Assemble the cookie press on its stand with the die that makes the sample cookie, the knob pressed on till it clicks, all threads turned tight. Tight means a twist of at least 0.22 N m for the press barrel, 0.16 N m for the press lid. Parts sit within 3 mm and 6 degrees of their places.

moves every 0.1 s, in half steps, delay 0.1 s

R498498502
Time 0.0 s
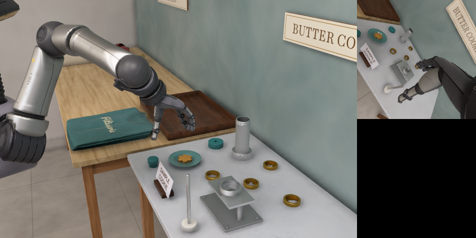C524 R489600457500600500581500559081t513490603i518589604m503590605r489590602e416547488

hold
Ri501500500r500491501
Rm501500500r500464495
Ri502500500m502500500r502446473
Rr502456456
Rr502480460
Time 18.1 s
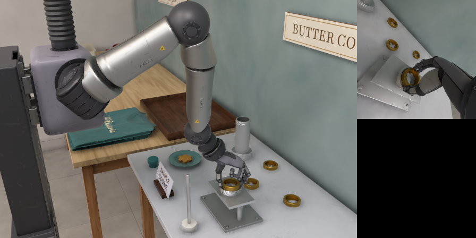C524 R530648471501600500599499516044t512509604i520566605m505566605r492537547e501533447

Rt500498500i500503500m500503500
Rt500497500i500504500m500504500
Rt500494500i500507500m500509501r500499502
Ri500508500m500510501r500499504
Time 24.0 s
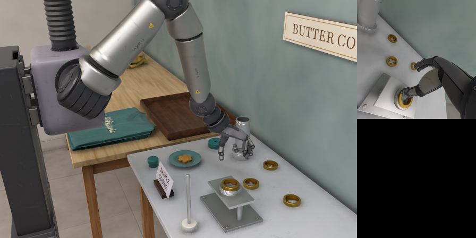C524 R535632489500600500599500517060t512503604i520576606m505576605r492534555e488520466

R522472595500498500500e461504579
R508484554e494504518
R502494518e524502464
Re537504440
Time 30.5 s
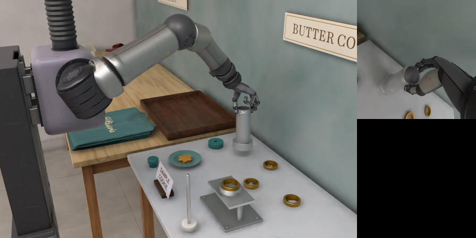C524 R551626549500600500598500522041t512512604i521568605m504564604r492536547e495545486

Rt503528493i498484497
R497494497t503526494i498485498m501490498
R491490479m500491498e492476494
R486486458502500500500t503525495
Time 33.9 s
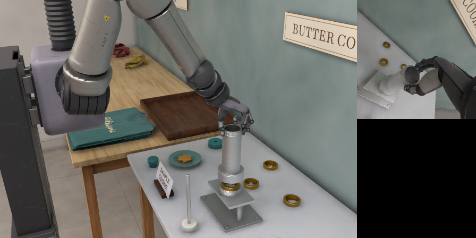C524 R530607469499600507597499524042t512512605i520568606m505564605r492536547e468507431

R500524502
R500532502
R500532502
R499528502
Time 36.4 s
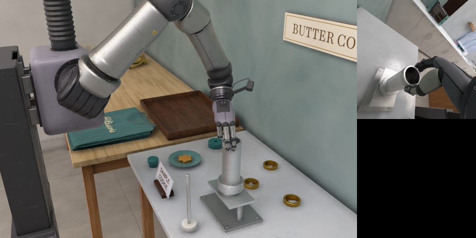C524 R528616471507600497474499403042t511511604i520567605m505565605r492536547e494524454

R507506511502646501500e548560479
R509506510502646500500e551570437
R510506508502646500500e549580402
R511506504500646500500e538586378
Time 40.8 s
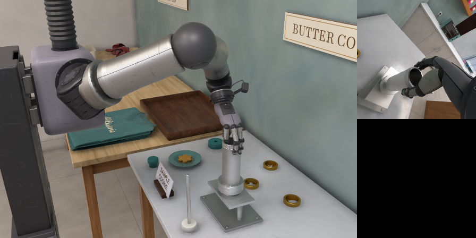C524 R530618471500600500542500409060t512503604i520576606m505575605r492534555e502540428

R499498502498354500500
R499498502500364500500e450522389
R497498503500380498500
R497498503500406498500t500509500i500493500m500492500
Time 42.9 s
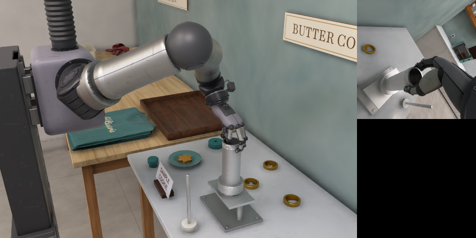C524 R530618471500600500535500406043t511511605i520566605m505567605r492535548e503541430

R498498500500650500500t505531492r500501499
R498498500500650500500
R499498502500650500500e514536497
R499498502498648500500
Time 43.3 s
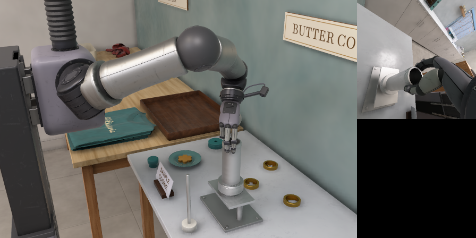C524 R529618471500600500452501412043t512511605i520567605m505567605r492536547e506546434

R499498502500648500500
R499498502500648500500
R499498502500650500500
R500498502500650500500
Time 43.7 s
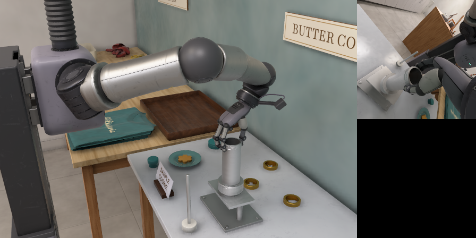C524 R529618471501600500402501478043t513511605i520567605m505567605r492536547e505549427

R500498502500648500500
R500498502500648500500
R500498502502648500500
R500498502502650500500
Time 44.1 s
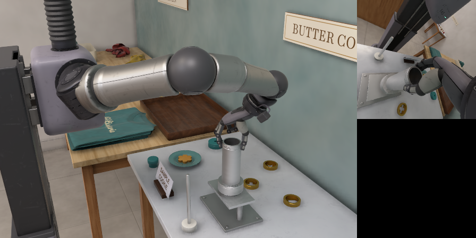C524 R529618471501600499419501559043t513511605i520567605m505567605r492536547e497550411

R500498502502648500500
R500498502502644500500
R500498502502638500500t502526494i499487498m500486497
R499498504503624497500t500511499i499494500m500494499
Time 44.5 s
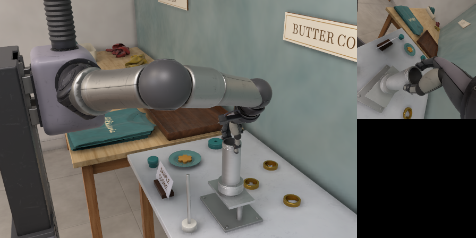C524 R529618471500600498491502600043t514512605i520568605m505568605r492536547e485551397

R499498506503606497500t500499500i500501500m500501500e464402521
R499498504502578500500t499498500i500502500m500502500e479380552
R500498502502546500500t500498500i500504500m500503500
Rt500498500i500504500m500504500
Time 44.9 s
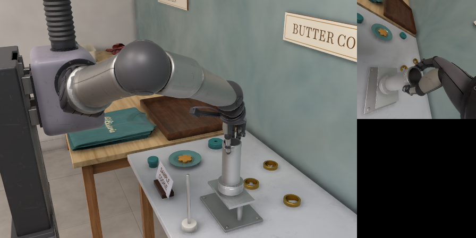C524 R529618471500600499547500588048t513508605i520569605m505569605r492536547e480535401

Rt500492499i500508500m500508500r500499503
Ri500504500m500505500r500499504
Rt500496500r500499504
R499498502498496500500t499500500r500499505
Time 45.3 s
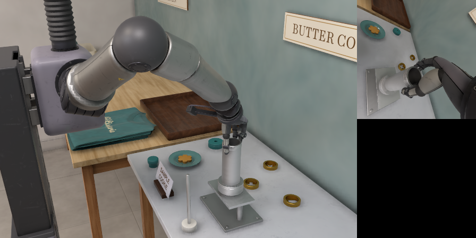C524 R530618471501600500551500586062t513501604i520576606m505576605r492535550e480533402

R499500504498474500500r500499505e505550468
R499500502498446500500t500502500
R498500500500410502500
R500498498500386502500
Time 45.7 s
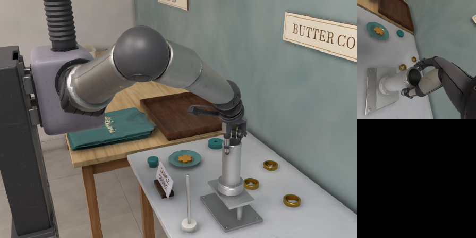C524 R529618471500600499535501594060t513502604i520575606m505576605r492534555e482545397

R500498498502368501500
R499496502502358500500
R497496507504354499500
R497498507502352500500
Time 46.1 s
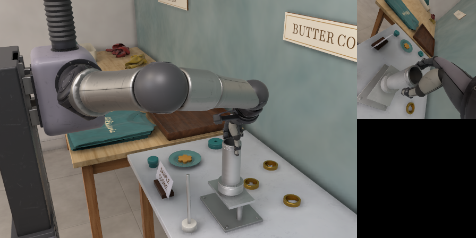C524 R530618470500600498462502593060t513503604i520575606m505576605r492534555e492551404

R497498505502352501500
R497498503500352502500
R497498503500354502500
R497500503500354500500e534486595
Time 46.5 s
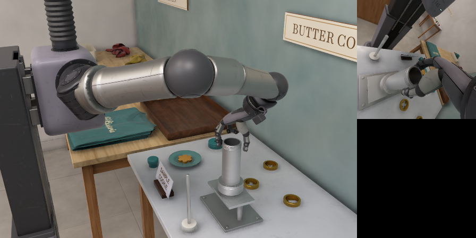C524 R530618471500600500405500533060t513503604i520575606m505576605r492534555e503550421

R496500501500354500500
R498498500500354500500
R498498500498354500500
R498496500498356500500
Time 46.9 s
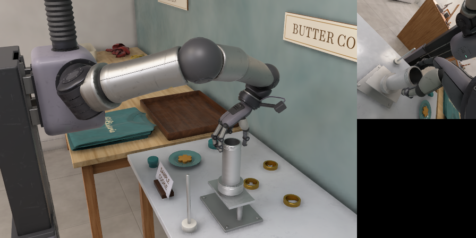C524 R530619471500600500413500451060t513503604i520575606m505576605r492534555e506547433

R498498500498356500500
R498498500500356500500
R498498500500354500500
R498498500500354500500
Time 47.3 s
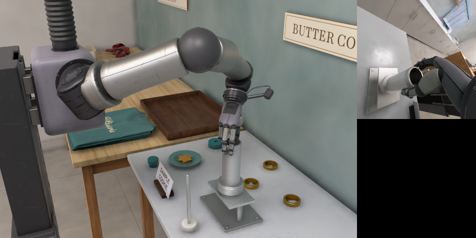C524 R530619471500600500478500402060t513503604i520575606m505576605r492534555e504543434

R496498501500354500500
R497498503500356500500
R497498503500356500500
R499498502500356500500
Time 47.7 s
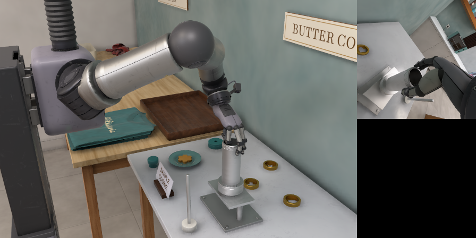C524 R530618471500600500559500419060t513503604i520575606m505576605r492534555e499539423

R499498502500368498500
R497498503500388498500t500505500i500498500m500497500
R497496503500420498500t500513500i500489500m500488500
R497498505500448498500m500488500
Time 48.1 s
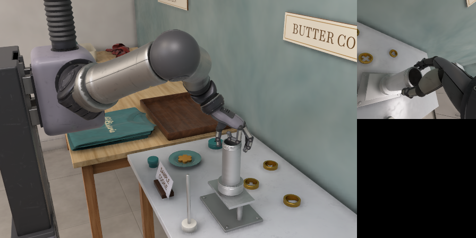C524 R529618471500600500598500479056t513505604i520574606m505574605r492534555e491543407

Rt500505500i500490500m500495500
R500500502500490500500t499504500i499499500
Rt500516498i499494499m500493498r500500499
Rt502529494i499488498m500487497r500500497
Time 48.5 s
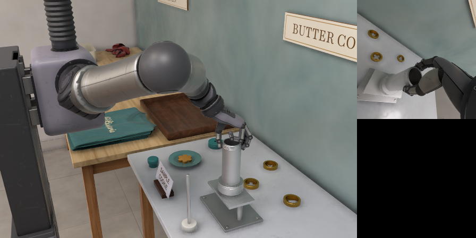C524 R529618471501600500600499496046t513509605i520568606m505568605r492534555e489544404

Rt502533492i499485497m500485496
Rt502533491i499484497m500483495
R500498502r500500498
R500498502500502500500r500500498
R500498502498522500500r500500498
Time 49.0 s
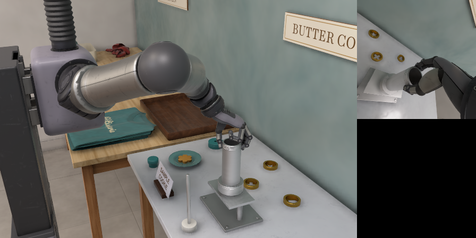C524 R529618471500600500600500495043t513511605i521567605m505567605r492534552e489544404

R500500502498550500500e529482547
R500500502498588500500r500500498
R500500502500618500500
R500500500500638498500t503531492i498486498m499485496r500501498
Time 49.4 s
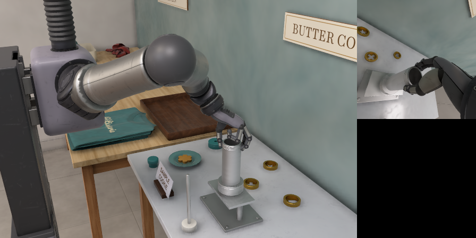C524 R529618471499600500593501464043t513511605i521566605m505567605r492534549e495540415

R500500500500646498500
R500500500498648499500t503529493i498487498
R498500500498648500500m500486497r500501499
R498500500498648500500t503528494i498488498
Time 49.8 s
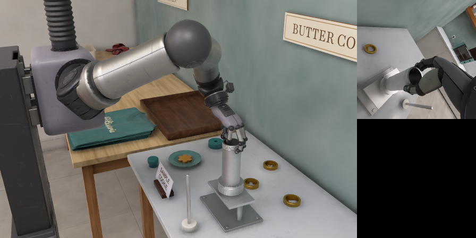C524 R529618471500600500546500411043t512511605i521566605m504567605r492535548e501540428

R499500502500648500500m500487497
R499500502500648500500e518534514
R499500502500648500500
R499500502500648500500
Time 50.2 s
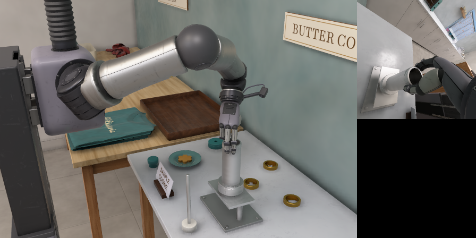C524 R529619471500600500454500411043t512511605i520567605m505567605r492535547e506545435

R499500502500646500500t503530492i498485497m500485496r500501500
R499498502498646500500t503531491m500484495
R499500502498646500500t504532491i498484497m500483495
R500500502500648500500t503532491
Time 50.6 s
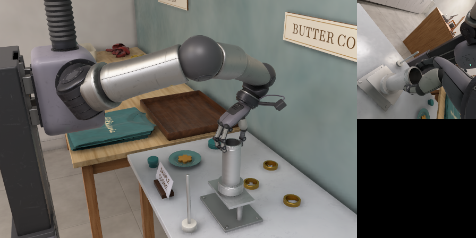C524 R529619471500600500403500476043t513511605i520567605m505567605r492536547e505549428

R499498502500648500500
R500498502500648500500
R500498502500648500500
R500498502500648500500
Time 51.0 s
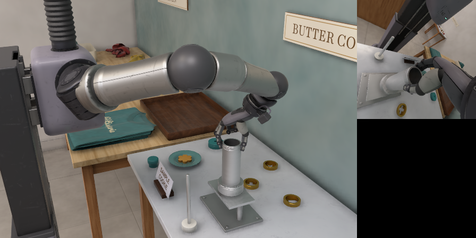C524 R529619471500600499418501558043t514512605i520567605m505568605r492536547e498549412

R500500502500648500500t501530491
R500500502500646498500
R500500502501644498500t500524495i499487498m500487497
R499500504501630498500t500509499i500495500m500495499
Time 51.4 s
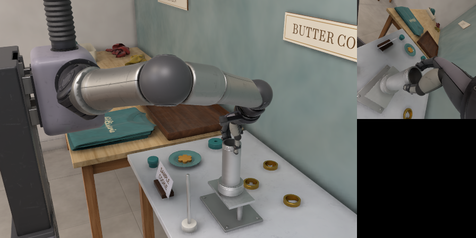C524 R529619471500600498480502598043t514512604i520568605m505568605r492536547e488549400

R499498504504610499500t500499500i500501500m500501500e464376547
R500498502502576500500t500499500i499502500m500502500
Rt501498500i499504500m500503500
Rt501497500i500505500m500504500
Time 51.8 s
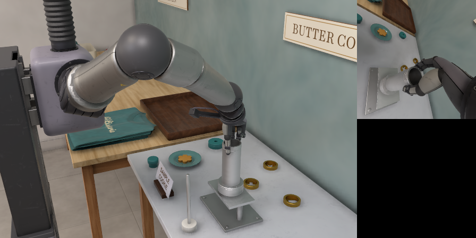C524 R529619471500600500548500588048t513508605i520569605m505569605r492536547e481530406

Rt500492500i500508500m500508500r500499503
Ri500504500m500505500r500498505
Rt499496500i500502500r500498506
R499498504500490500500t499500500m501500500r500499505
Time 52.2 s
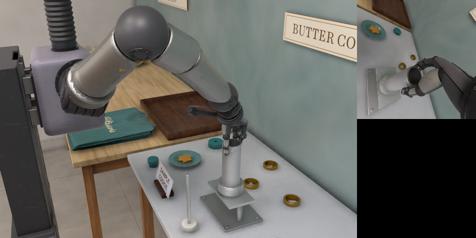C524 R530619471500600500551500586062t513501605i520576605m505576605r492535551e480530406

R497500505500466500500t499502500
R499500502500436500500r500500502e516610435
R500500498500400500500t500501500
R501498498500376500500
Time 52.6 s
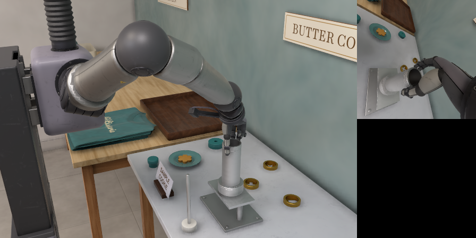C524 R529619471500600499531501595060t512503605i520576605m506576605r492534555e483543398

R500498500500360500500
R499496502502354500500
R497496505502352500500
R495498505502352501500
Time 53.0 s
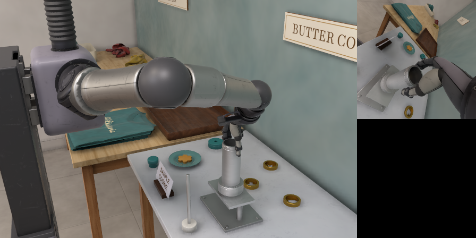C524 R530619470501600498454502589060t513503605i520576605m506576605r492534555e494550406

R495498505502354501500
R497498503500354502500
R497498503500354500500
R496498501500354500500e529484592
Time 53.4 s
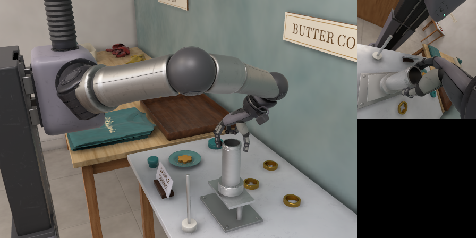C524 R530619471501600500403501525060t513503605i520576605m506576605r492534555e504550423

R496498501500354500500
R498498500498354500500
R498498500498354500500
R498498500498356500500
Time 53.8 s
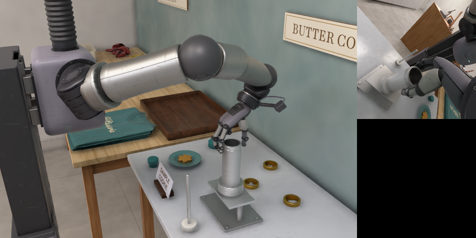C524 R529619471500600500418501443060t513503605i520576605m506576605r492534555e506546434

R498498500500356500500
R498498500500356500500
R499498502500354500500
R498498500498354500500
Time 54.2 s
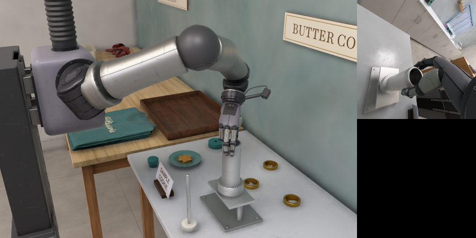C524 R530619471500600500487500401060t513503605i520576605m506576605r492534555e504541434

R498498500498354500500
R497498503500356500500
R497498503500356500500
R497498503500362500500
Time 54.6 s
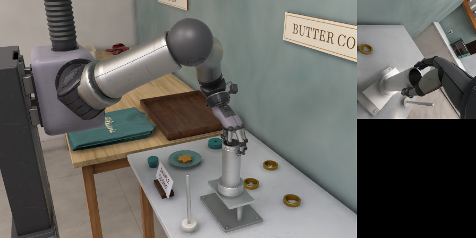C524 R530619471500600500565500424060t513503605i520576605m506576605r492534555e498538422

R497498503500376500500
R497498503500400498500t500506500i500494500m500493500
R499498504500430498500t500511500i500489500m500488500
R499498504500458498500t500511500i500489500m500488500
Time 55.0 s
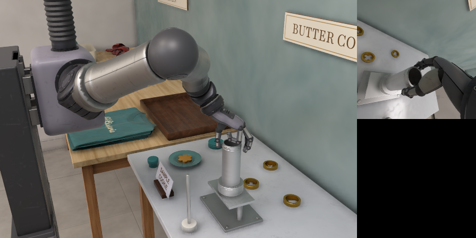C524 R529619471500600500599500483054t513505605i520572606m506572605r492534555e491542407

Rt500509500i500496500m500495500
Ri500497500m500496499
Rt501520497i499491499m500490497r500500498
Rt502531492i499485497m499485495
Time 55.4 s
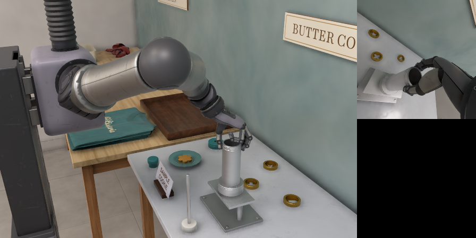C524 R529619471500600500600500496044t513510605i520567606m505567605r492534554e489543405

Rm499484495r500500497
R500498502500502500500t503532491i498483497m500482495
R500498500500520500500i498483497r500500498
R500498500500546500500r500500498e526488539
R500500502500584500500r500500498
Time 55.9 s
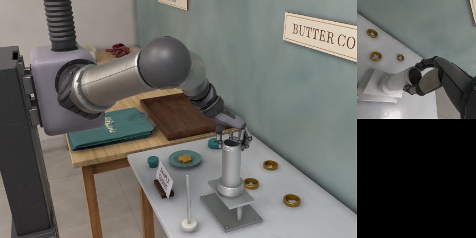C524 R529619471500600500599500486043t513511605i521566605m505567605r492534551e491542407

R500500502500614500500
R499500502500634500500t502531492i498485497m499484495r500500498
R499500502498642500500t502530493i498486497m499485496
R499500502498644500500t503528493i498487497m500486496r500501498
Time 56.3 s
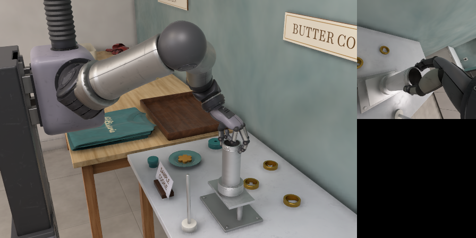C524 R530619471500600500567500425043t512510605i521566605m505566605r492534549e499538424

R499500502498644500500t503528494i498488498
R499500502500644498500t503527494
R499500502500644498500t504528494r499501499
R499498502500644500500
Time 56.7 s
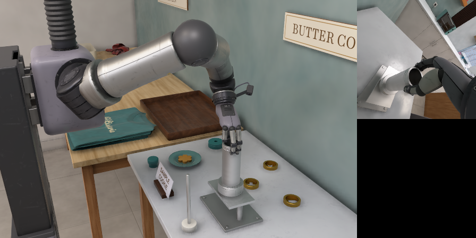C524 R529619471500600500490500401043t511510604i520566605m505566605r492535548e504541435

R499498502500644500500t504529493i498486498
R500500502500646500500
R500500502500646500500t504531492i498485497m500484495
R500500502500646500500
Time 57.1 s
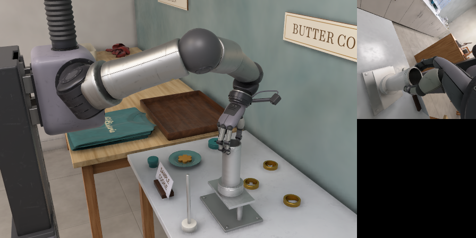C524 R529619471500600500419500441043t512511604i520566605m505567605r491536547e506546434

R500498502500646498500
R500498502500646498500
R500498502500646498500
R500498502502646500500
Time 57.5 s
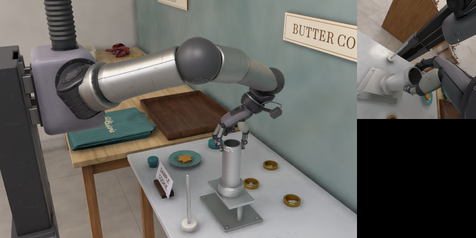C524 R529619471500600499402501520043t513511604i521566605m505567605r491536547e503548423

R500498500502646500500
R500498500502646500500e434510390
R502498501501644498500t506529493m499484496
R503498503501634498500t513527494
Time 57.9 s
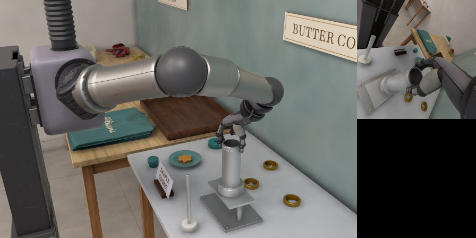C524 R529620470500600499440501580042t504512603i522566605m507568605r491536547e496548410

R503498503501616498500t518524495i496487498
R500498502504582499500t522521497i495488498m498486497
Rt521516498i496489498m499491497
Rt519510500i497492499m499496499
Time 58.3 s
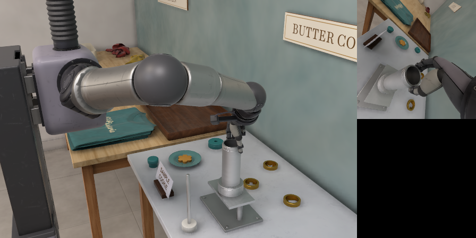C524 R531620471500600500498500600034t502517603i520566605m505561605r491536547e486548398

Rt516504501i499494500m500499500
Rt515502501i499495499m499500500
Rt515501501i499496499
Rt509501501i500498500m500500499
